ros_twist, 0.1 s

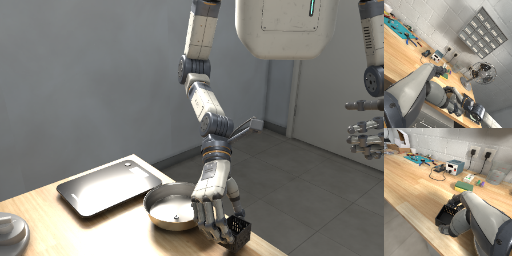R 443 -129 45, 35 39 -85, 87 -46 14, 48, tips 15 14 125, 21 78 125, 5 75 126, -12 73 122, -27 73 109. L 412 68 270, -26 -94 -22, -97 25 5, 96, tips 15 12 123, 21 -106 124, 4 -106 125, -13 -107 122, -28 -104 102. Camera 1006 -165 506, -91 -7 -40, -8 100 -1

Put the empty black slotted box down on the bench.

right_twist: {linear: {x: -0.005, y: 0.004, z: -0.031}, angular: {x: 0.00, y: 0.00, z: 0.00}}
right_gripper: {position: 0.033}
right_thumb: {thumb_x: 0.000, thumb_y: 0.000, thumb_z: 0.000}
right_index: {index_x: 0.000, index_y: 0.000, index_z: 0.000}
right_middle: {middle_x: 0.000, middle_y: 0.000, middle_z: 0.000}
right_ring: {ring_x: 0.000, ring_y: 0.000, ring_z: 0.000}
right_little: {little_x: 0.000, little_y: 0.000, little_z: 0.000}
left_twist: {linear: {x: 0.000, y: 0.000, z: 0.000}, angular: {x: 0.00, y: 0.00, z: 0.00}}
left_gripper: {position: 0.096}
left_thumb: {thumb_x: 0.000, thumb_y: 0.000, thumb_z: 0.000}
left_index: {index_x: 0.000, index_y: 0.000, index_z: 0.000}
left_middle: {middle_x: 0.000, middle_y: 0.000, middle_z: 0.000}
left_ring: {ring_x: 0.000, ring_y: 0.000, ring_z: 0.000}
left_little: {little_x: 0.000, little_y: 0.000, little_z: 0.000}
